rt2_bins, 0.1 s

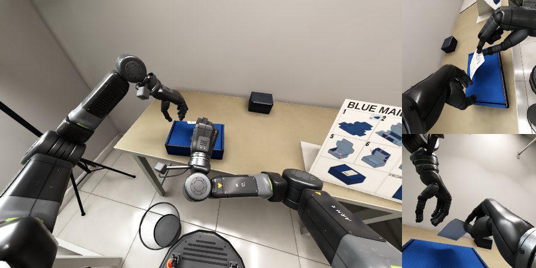R 480 61 979, 91 15 -39, 42 -23 88, 0, tips 15 40 123, 17 53 125, 7 44 69, -10 41 61, -21 41 55. L 526 162 960, -2 5 -100, -45 89 5, 27, tips 15 -26 124, 21 -68 126, 4 -68 125, -12 -68 122, -28 -70 110. Base. Head 6 41. Camera 128 11 1312, 67 8 -74, 11 -99 -1

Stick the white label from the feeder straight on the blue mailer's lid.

0 129 128 127 125 127 125 255 128 128 128 128 128 128 128 128 128 128 128 128 128 128 128 129 128 128 128 128 129 183 128 128 128 128 128 128 128 128 128 128 128 128 128 128 128 128 128 128 128 128
